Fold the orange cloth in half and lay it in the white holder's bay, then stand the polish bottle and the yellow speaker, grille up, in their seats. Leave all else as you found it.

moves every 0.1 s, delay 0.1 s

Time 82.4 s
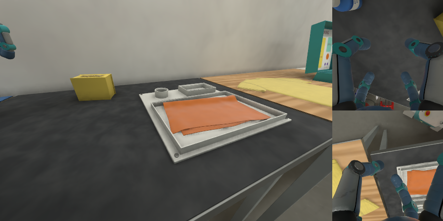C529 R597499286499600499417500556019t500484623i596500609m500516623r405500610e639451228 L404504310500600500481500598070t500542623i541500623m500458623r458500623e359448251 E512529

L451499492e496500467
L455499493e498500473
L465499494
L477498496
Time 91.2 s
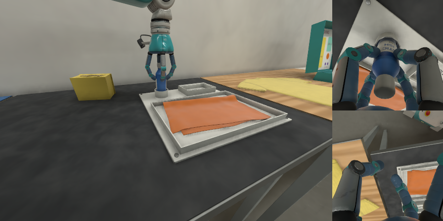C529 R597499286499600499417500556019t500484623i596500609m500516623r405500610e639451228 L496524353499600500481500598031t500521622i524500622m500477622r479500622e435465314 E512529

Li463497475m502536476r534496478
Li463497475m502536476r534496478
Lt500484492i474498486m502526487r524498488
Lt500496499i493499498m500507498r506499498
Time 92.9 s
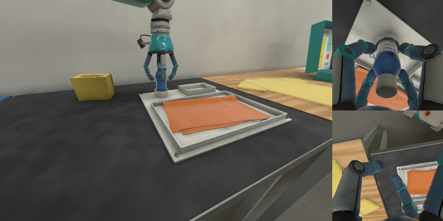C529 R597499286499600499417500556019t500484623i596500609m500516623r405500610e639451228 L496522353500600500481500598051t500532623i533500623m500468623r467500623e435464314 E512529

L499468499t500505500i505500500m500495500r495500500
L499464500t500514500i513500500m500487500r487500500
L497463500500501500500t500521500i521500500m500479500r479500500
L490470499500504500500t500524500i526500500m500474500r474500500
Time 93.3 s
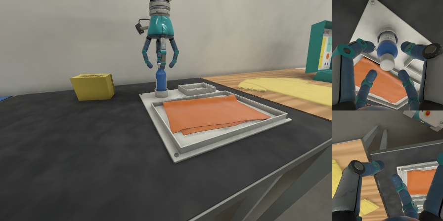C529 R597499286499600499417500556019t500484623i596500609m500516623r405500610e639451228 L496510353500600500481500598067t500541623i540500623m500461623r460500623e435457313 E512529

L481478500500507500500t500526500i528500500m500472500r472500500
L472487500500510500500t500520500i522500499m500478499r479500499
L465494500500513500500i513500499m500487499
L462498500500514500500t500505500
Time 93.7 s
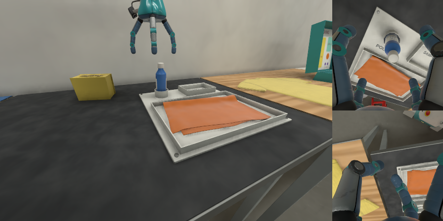C529 R597499286499600499417500556019t500484623i596500609m500516623r405500610e639451228 L486502353500600500493500600126t500570623i570500623m500430623r430500623e425454312 E512529

L461499500500514500500t500502500
L461499500500514500500t500501500r499500500
L461499500500515500500t500499500
L462501500500515500500t500499500
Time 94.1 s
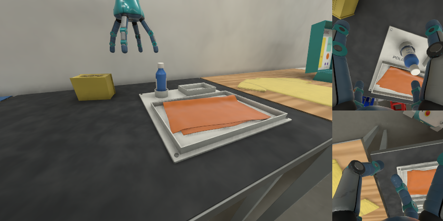C529 R597499286499600499417500556019t500484623i596500609m500516623r405500610e639451228 L470502354500600500514500599126t500574623i573500623m500427623r427500623e410455310 E512529

L463503500500514500500
L463507500500514500500
L463509500500514500500
L463511500500514500500
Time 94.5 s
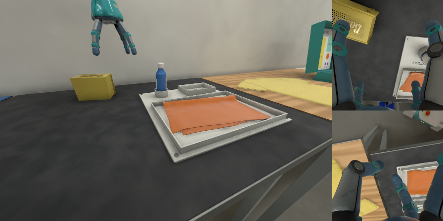C529 R597499286499600499417500556019t500484623i596500609m500516623r405500610e639451228 L453505354500600500536500593126t500572623i573500623m500427623r427500623e398457306 E512529

L464511501500514500500
L466510500500514500500
L468509500500513500500
L476507500500510500500
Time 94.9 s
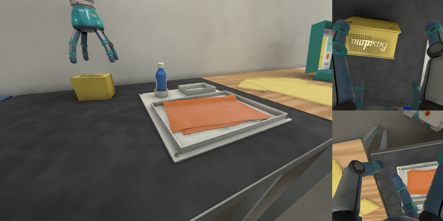C529 R597499286499600499417500556019t500484623i596500609m500516623r405500610e639451228 L438510354500600500554500584126t500573623i573500623m500427623r427500623e389459301 E512529

L485504500500506500500
L493501499
hold
hold
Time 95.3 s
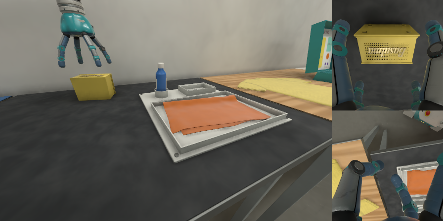C529 R597499286499600499417500556019t500484623i596500609m500516623r405500610e639451228 L433512355500600500561500579126t500573623i573500623m500427623r427500623e386460299 E512529

hold
L500503499
L500509499
L499517498
L499524498500501501500
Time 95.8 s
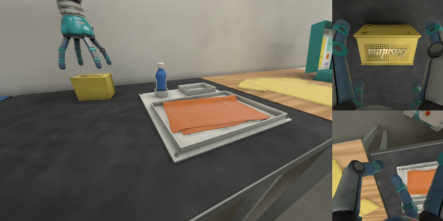C529 R597499286499600499417500556019t500484623i596500609m500516623r405500610e639451228 L433515354500600500561500580126t500573623i573500623m500427623r427500623e386462299 E512529

L499526498
L500526498e499508500
L500519498
L499512498
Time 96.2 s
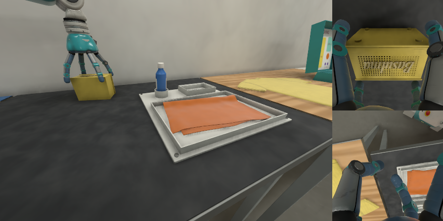C529 R597499286499600499417500556019t500484623i596500609m500516623r405500610e639451228 L432526354499600500561501579126t500573623i573500623m500427623r427500623e386465300 E512529

hold
L500500499
hold
Lt500495500i494500500m500506500r505500500
hold
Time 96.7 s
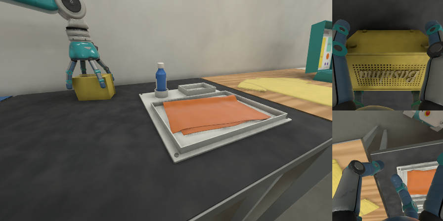C529 R597499286499600499417500556019t500484623i596500609m500516623r405500610e639451228 L432528354499600500561501579126t500570623i570500623m500430623r430500623e386466300 E512529

Lt500495500i495500500m500505500r505500500
Lt500497500i495500500m500505500r505500500
Lt500497500i495500500m500505500r505500500
Lt500497500i495500500m500505500r505500500
Lt500497500i495500500m500505500r504500500
Lt500497500i495500500m500505500r504500500
Lt500497500i495500500m500505500r504500500
Lt500497500i495500500m500505500r504500500
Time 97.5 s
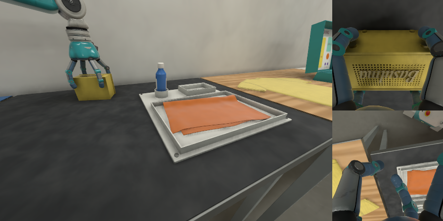C529 R597499286499600499417500556019t500484623i596500609m500516623r405500610e639451228 L432528354499600500561501579107t500562623i559500623m500441623r440500623e386466300 E512529

Lt500497500i495500500m500505500r504500500
Lt500496500i495500500m500505500r504500500
Lt500496500i499500500m500505500r505500500
Lt500496500m500500501r505500500
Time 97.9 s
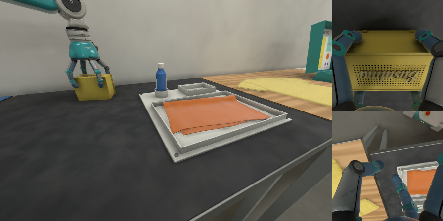C529 R597499286499600499417500556019t500484623i596500609m500516623r405500610e639451228 L432528354499600500561501579098t500557623i555500623m500445623r446500623e386466300 E512529

Lt500501500i501500500r500500499
Lt500489501i481500500m500518500r516500500
Lt500477499i464500495m500537494r533500496
Lt500467495i453500488m500547486r546500489
Lm500546486r545500488
Lm500546486r545500488
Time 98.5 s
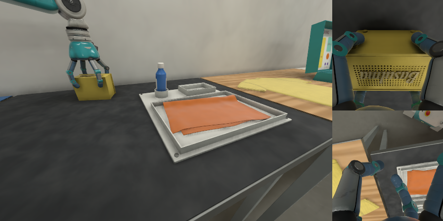C529 R597499286499600499417500556019t500484623i596500609m500516623r405500610e639451228 L432528354499600500561501579089t500551623i551500623m500449623r448500623e386466300 E512529

Lt500473496m500545487r544500489
Li456499488
hold
L500495499
L501489500501498500500
L506479501501495500500i456499488r544499488
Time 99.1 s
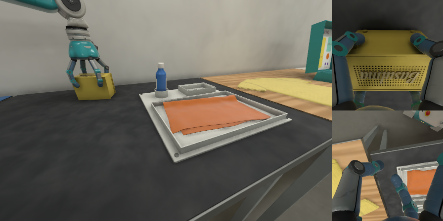C529 R597499286499600499417500556019t500484623i596500609m500516623r405500610e639451228 L433527354499600500560500580089t500551623i551500623m500449623r448500623e386465300 E512529

L512471502500491500500i456499488r544499488
L519467503500487500500i456498488r544498488
L525467505500483500500i456498488r544498489
L528468506500482500500i456498488r544498489
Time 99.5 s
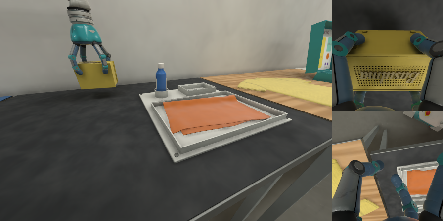C529 R597499286499600499417500556019t500484623i596500609m500516623r405500610e639451228 L440514356499600500544500590089t500551623i551500623m500449623r448500623e391461303 E512529

L529469506500482500500i456498488r544498488
L529469506500481500500i456498488r544498488
L528469506500481500500i457497488r544497488
L528470505501482500500i457497488r544497488
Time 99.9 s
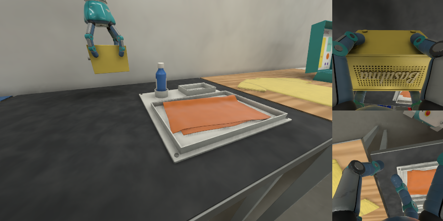C529 R597499286499600499417500556019t500484623i596500609m500516623r405500610e639451228 L453501359499600500518500598089t500551623i551500623m500449623r448500623e403456307 E512529

L526471505501483500500i457497488r544497488
L522475504500485500500i457497488r544497488
L516482503500490500500i457497488r544497488
L508490501500495500500i457497488m499544487r544497488
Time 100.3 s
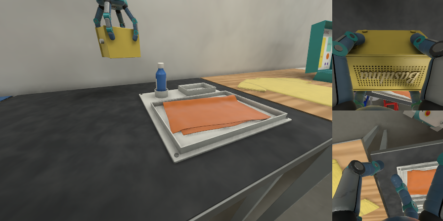C529 R597499286499600499417500556019t500484623i596500609m500516623r405500610e639451228 L462492361499600500497500600089t500551623i551500623m500449623r448500623e413451310 E512529

L503495500i457496488m499544487r544496488
L501497499501499499500i457496488m499544487r544496488
L500498499i457496488m499544487r544496488
L499499499500500500500i457496488m499544487r544496488
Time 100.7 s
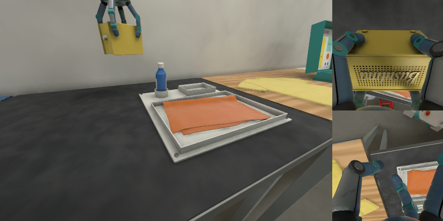C529 R597499286499600499417500556019t500484623i596500609m500516623r405500610e639451228 L463491361500600501494499600089t500551623i551500623m500449623r448500623e414451310 E512529

Li457496488m499544487r544496488 B500500497
Li457496488m499544487r544496488 B501500487
Li457496488m499544487r544496488 B502500471
R501498498 L501498499i457495488m499544487r544495488 B503499455
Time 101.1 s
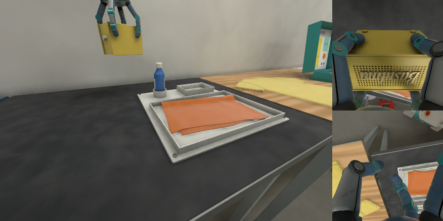C529 R597499286499600499417500556019t500484623i596500609m500516623r405500610e639451228 L463491361500600500494500600089t500551623i551500623m500449623r448500623e414451310 E512529

Li457495488m499544487r544495488 B504498445
L502499500t500474496i457495488m499544487r544495488 B505496437
R500500499 Li457495488m499544487r544495488 B505494433
Li457495488m499544487r544495488 B505491434
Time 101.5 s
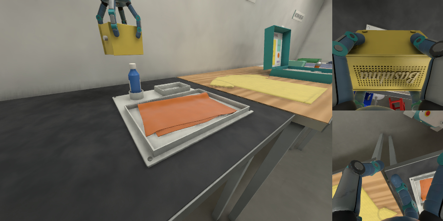C529 R597499286499600499417500556019t500484623i596500609m500516623r405500610e639451228 L464491361500600500495500600089t500551623i551500623m500449623r448500623e414451310 E512529

R500499499 Li457495488m499544487r544495488 B505488438
Li457495488m499544487r544495488 B505486443
Li457495488m499544487r544495488 B505484452
Li457495488m499544487r544495488 B504481463
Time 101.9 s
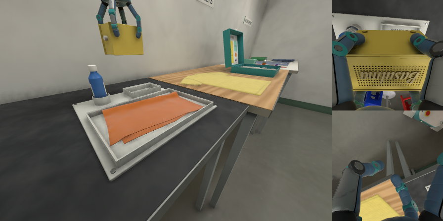C529 R597499286499600499417500556019t500484623i596500609m500516623r405500610e639451228 L464491361500600500494500600089t500551623i551500623m500449623r448500623e414451310 E512529

L499498500i457495488m499544487r544495488 B502479477
R499498500 Li457495488m499544487r544495488 B500478490
L498497498i457495488m499544487r544494488
Lt500475497i457494488m499544487r544494488
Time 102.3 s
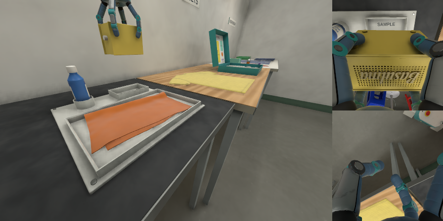C529 R597498286499600499417500556019t500484623i596500609m500516623r405500610e639451228 L463491361500600500494500600089t500551623i551500623m500449623r448500623e414451310 E512529

R500499500 Li457494488m499544487r544494488
Li457494488m499544487r544494488
Li457494488m499544487r544494488
Li457494488m499544487r544494488
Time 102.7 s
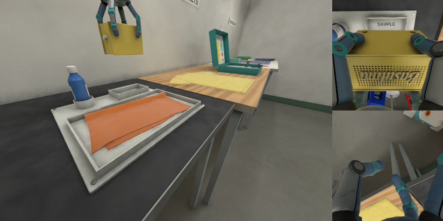C529 R597499286499600499417500556019t500484623i596500609m500516623r405500610e639451228 L463491361500600500494500600089t500551623i551500623m500449623r448500623e414451310 E512529

Li457494488m499544487r544494488
Li457494488m499544487r544494488
Li457494488m499544487r544494488
Li457494488m498544487r544494488
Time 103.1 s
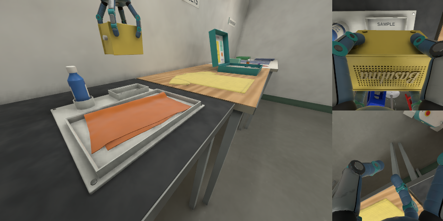C529 R597499286499600499417500556019t500484623i596500609m500516623r405500610e639451228 L463491361500600500494500600089t500551623i551500623m500449623r448500623e414451310 E512529

L499502498i457494488m498544487r544494488 B500500500
L499509498t500476497i457494488m498544487r544494488
L499522498i457493488m498544487r544493488
L497535494i457493488m498544487r544493488
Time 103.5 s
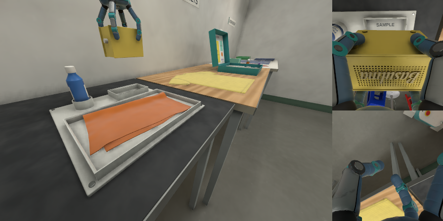C529 R597499286499600499417500556019t500484623i596500609m500516623r405500610e639451227 L463496360500600500495500600089t500551623i551500623m500449623r448500623e412453310 E512529

L497543494i457493488m498544487r544493488
L498547496i457493488m498544487r544493488
L499539496500500499500i457493488m498544487r544493488
L499526496i457493488m498544487r544493488
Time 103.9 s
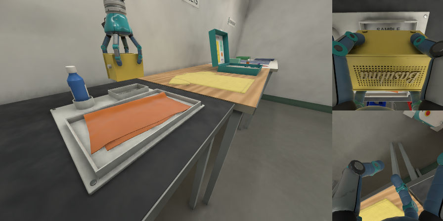C529 R597499286499600499417500556019t500484623i596500609m500516623r405500610e639451228 L462515359500600500495500600089t500551623i551500623m500449623r448500623e408462310 E512529

L499514498i457493488m498544487r544493488
Li457493488m498544487r544493488
L500500499i457493488m498544487r544493488
Li457493488m498544487r544493488
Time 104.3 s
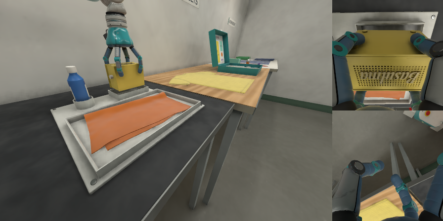C529 R597499286499600499417500556019t500484623i596500609m500516623r405500610e639451228 L462519358500600500495500600089t500551623i551500623m500449623r448500623e408464311 E512529

Li457493488m498544487r544493488
Lt500477497i457493488m498544487r544493488
Li457492488m498544487r544492488
Li457492488m498544487r544492488
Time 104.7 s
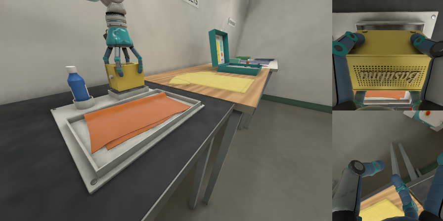C529 R597499286499600499417500556019t500484623i596500609m500516623r405500610e639451228 L462519358500600500495500600089t500551623i551500623m500449623r448500623e408464311 E512529

L499498499i457492488m498544487r544492488
Li457492488m498544487r544492488
Li457492488m498544487r544492488
Li457492488m498544487r544492488
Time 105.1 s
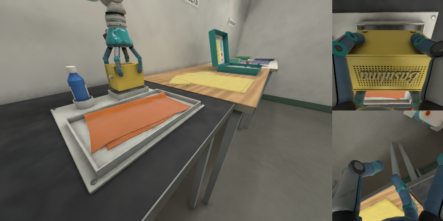C529 R597499286499600499417500556019t500484623i596500609m500516623r405500610e639451228 L462519358500600500495500600089t500551623i551500623m500449623r448500623e407464310 E512529

Li457492488m498544487r544492488
L500500501500499500500t500477498i457492488m498544487r544492488
L501502502i457492488m498544487r544492488
L501504502500499500500i457492488m498544487r544492488
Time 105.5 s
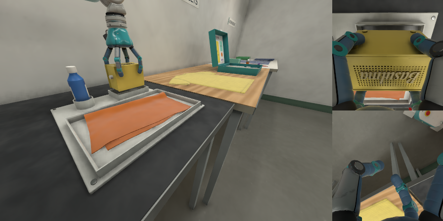C529 R597499286499600499417500556019t500484623i596500609m500516623r405500610e639451228 L462520359500600500494500600089t500551623i551500623m500449623r448500623e408464311 E512529

L501504501i457492488m498544487r544492488
L500503500i457492488m498544487r544492488
L500503499t500478498i458491488m498544487r544491488
L500504499i458491488m498544487r544491488
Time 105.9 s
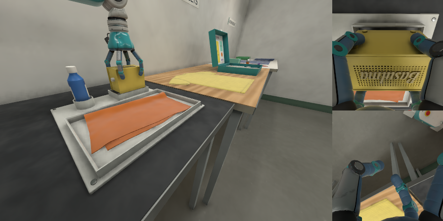C529 R597499286499600499417500556019t500484623i596500609m500516623r405500610e639451228 L462522359500600500493500600089t500551623i551500623m500449623r448500623e409466311 E512529

L500504499i458491489m498544487r544491488
L499503499i458491489m498544487r544491488
L500503499i458491489m498544487r544491488
L500504500i458491489m498544487r544491488
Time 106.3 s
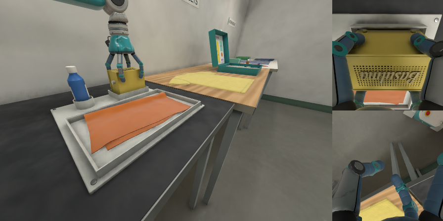C529 R597499286499600499417500556019t500484623i596500609m500516623r405500610e639451228 L462525359500600500493500600089t500551623i551500623m500449623r448500623e408467311 E512529

L500504500i458491489m498544487r544491488
L500504499i458491489m498544487r544491488
L500503499i458491489m498544487r544491488
L500503499i458491489m498544487r544491488
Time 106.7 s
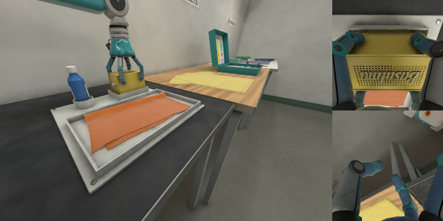C529 R597499286499600499417500556019t500484623i596500609m500516623r405500610e639451228 L462527360500600500493500600089t500551623i551500623m500449623r448500623e409468311 E512529

L500504499i458491489m498544487r544491488
L500498499i458491489m498543487r544491488
Li458491489m498543487r545491488
Li458490489m498543487r545491488
